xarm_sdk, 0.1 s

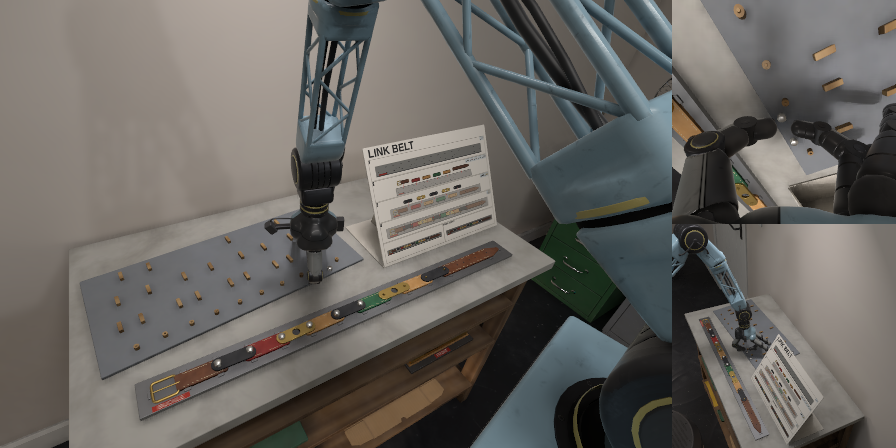R 647 -114 31, 4 -3 -100, 82 -57 5, 17, tips 0 -21 158, 30 124 157, 0 19 160, -30 124 157. Camera 161 298 633, 57 -57 -59, -67 -74 6
arm.set_servo_cartesian([647.2, -113.6, 31.0, 177.0, -0.1, 55.5])
arm.set_gripper_position(93)
arm.move_thumb(0.0, -21.0, 158.0)
arm.move_index(30.3, 124.3, 157.1)
arm.move_middle(0.0, 18.9, 160.1)
arm.move_ring(-30.3, 124.0, 157.2)

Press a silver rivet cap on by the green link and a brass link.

arm.set_servo_cartesian([647.3, -113.6, 26.9, 177.0, -0.1, 55.5])
arm.set_gripper_position(94)
arm.move_thumb(0.0, -20.9, 158.1)
arm.move_index(30.3, 123.6, 157.7)
arm.move_middle(0.0, 19.0, 160.2)
arm.move_ring(-30.3, 124.3, 157.0)
